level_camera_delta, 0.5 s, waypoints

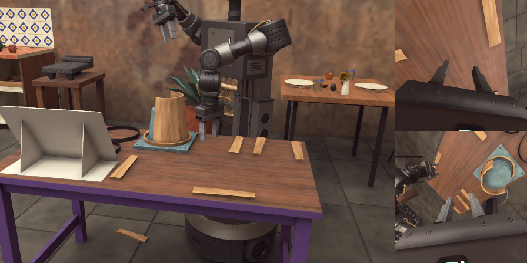R -118 133 1615, 24 91 -32, -64 40 65, 36. L 52 468 1313, 0 100 1, -71 1 -71, 54. Base. Camera 1380, 1 33 95, 100 -2 0

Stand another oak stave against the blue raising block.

R497461472497518491500 L540579387499446500500 B500500500
